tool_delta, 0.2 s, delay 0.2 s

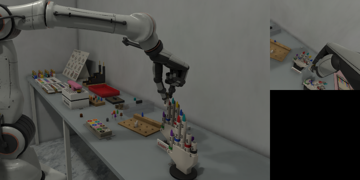R 128 247 861, 5 100 5, 82 -7 56, 0, tips 20 53 176, 23 82 178, 9 64 89, -14 61 80, -31 59 72. Base. Camera 508, 0 26 97, 100 -2 0

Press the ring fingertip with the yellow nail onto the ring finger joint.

R395489475501499506500t503518494i503483494m500500500r499500500l501500500 B500500500
